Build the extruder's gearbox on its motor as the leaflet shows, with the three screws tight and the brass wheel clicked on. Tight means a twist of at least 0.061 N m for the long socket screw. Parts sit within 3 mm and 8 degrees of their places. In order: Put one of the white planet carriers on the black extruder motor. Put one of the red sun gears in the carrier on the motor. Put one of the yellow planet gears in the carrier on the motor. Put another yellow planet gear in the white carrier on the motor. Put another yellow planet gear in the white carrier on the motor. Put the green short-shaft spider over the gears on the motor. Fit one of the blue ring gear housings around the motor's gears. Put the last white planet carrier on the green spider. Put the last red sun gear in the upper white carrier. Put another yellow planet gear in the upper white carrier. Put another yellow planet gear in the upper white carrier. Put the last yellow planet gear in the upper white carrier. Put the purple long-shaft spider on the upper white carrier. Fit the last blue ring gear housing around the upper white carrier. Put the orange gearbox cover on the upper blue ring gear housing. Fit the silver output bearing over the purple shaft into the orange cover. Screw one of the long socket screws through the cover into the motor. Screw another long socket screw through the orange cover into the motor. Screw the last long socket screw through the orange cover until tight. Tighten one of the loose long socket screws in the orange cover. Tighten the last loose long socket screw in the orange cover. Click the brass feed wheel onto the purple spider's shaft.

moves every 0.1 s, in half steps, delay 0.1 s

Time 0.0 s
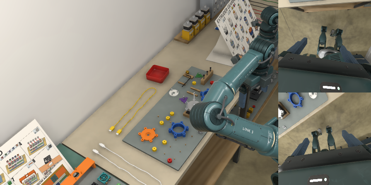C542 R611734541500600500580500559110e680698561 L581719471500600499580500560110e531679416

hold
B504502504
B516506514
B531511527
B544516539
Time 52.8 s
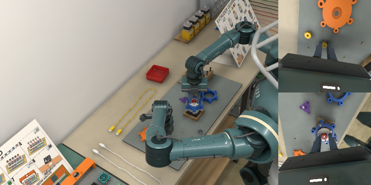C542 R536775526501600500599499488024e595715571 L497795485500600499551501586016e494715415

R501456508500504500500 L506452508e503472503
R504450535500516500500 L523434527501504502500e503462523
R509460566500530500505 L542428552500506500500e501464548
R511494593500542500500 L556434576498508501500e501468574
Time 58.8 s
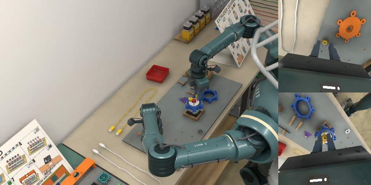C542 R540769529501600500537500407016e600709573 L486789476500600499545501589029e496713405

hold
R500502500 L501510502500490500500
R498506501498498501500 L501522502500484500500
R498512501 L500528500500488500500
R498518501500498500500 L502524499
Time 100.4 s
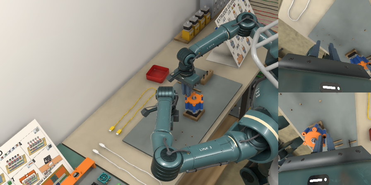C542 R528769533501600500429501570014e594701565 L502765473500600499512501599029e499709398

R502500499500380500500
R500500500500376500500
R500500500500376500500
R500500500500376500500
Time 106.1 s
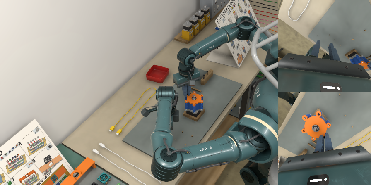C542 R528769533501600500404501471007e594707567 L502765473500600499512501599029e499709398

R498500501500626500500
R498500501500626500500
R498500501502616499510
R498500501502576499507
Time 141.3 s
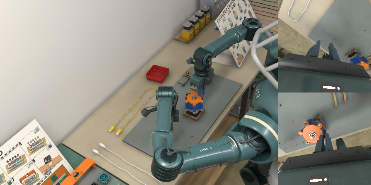C542 R544769532501600500578500562007e604715577 L502765473500600499512501599029e499709398

R502500499500624500500
R502500499500624500500
R502500499500624500500e502486499
R501500497500624500500
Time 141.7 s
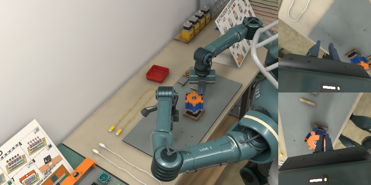C542 R545769532501600500597499478007e604714577 L502765473500600499512501599029e499709398

R501500497500624500500
R501500497500624500500
R499500498500624500500e498482494
R499500498500626500500
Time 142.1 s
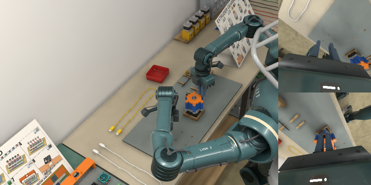C542 R545769532500600500544500410007e604711577 L502765473500600499512501599029e499709398

R499500498500626500500
R499498498500624500500
R497498499500624500500
R497498499500626500500
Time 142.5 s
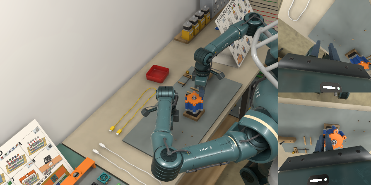C542 R545769531501600500457500410007e604708576 L502765473500600499512501599029e499709398

R498500501500626500500e503480497
R498500501500624500500
R498498501500624500500
R498498501500626500500
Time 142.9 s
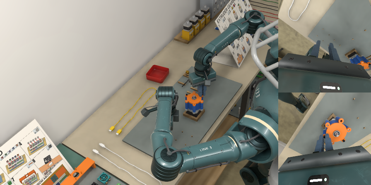C542 R545769531501600500403501477007e604704575 L502765473500600499512501599029e499709398

R498498501502626499500
R498498501502598499500
R498498501501550502500
hold
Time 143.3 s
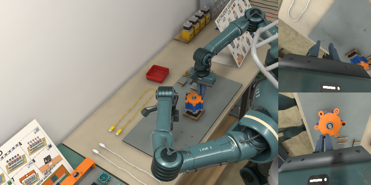C542 R544769531501600500418501557007e604701574 L502765473500600499512501599029e499709398

hold
hold
R500498500500500500510
R500500500500500500508
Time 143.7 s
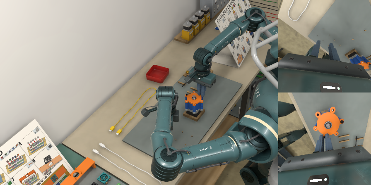C542 R544769531500600500422500562007e605701574 L502765473500600499512501599029e499709398

hold
R500502500
R502488504500494500500
R504466509500482500500
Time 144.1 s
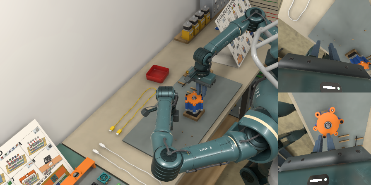C542 R544769531500600500422500562015e605701574 L502765473500600499512501599029e499709398

R507460525500460500500
R512478543500432500500
R515500556500410500505
R518512564500394500500
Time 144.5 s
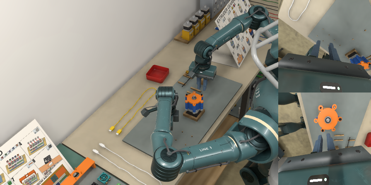C542 R546763536500600500407500538015e609700576 L502765473500600499512501599029e499709398

R519516570500386500500e542524528
R520520572500384500500
R520520572500382500500
R520518572500382500500
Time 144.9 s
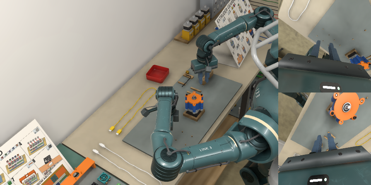C542 R550766550500600499408500461020e617706582 L502765473500600499512501599029e499709398

R520518572502384499500
R520518572501384502500
R519518570501382502500e536518513
R520518572500382500500e533514510
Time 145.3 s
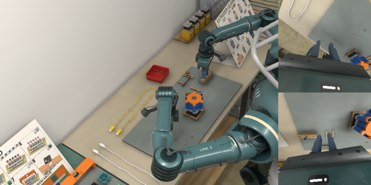C542 R554770565501600499467500406020e626712586 L502765473500600499512501599029e499709398

R520518572500382500500e527514508
R518518573500382500500
R516520563501396502500
R512526549500418500500
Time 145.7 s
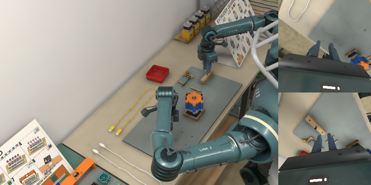C542 R558773581501600499549499413020e632715588 L502765473500600499512501599029e499709398

R509522531500446500500
R504512514
hold
hold
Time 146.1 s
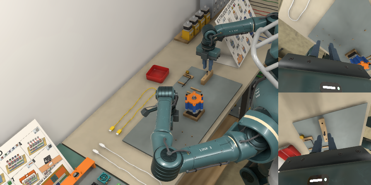C542 R560778588501600499580498440020e634718589 L502765473500600499512501599029e499709398

hold
hold
R500516500
R500530500
R500528500
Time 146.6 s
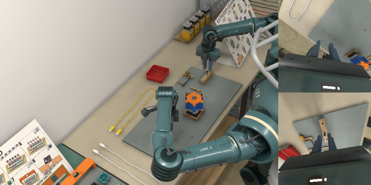C542 R560779588501600499580499440020e634718589 L502765473500600499512501599029e499709398

R500512500500500500480
hold
hold
hold
hold
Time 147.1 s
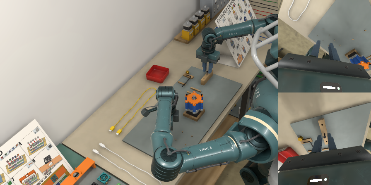C542 R560782588501600499580499440020e634720589 L502765473500600499512501599029e499709398

hold
hold
hold
R500494500
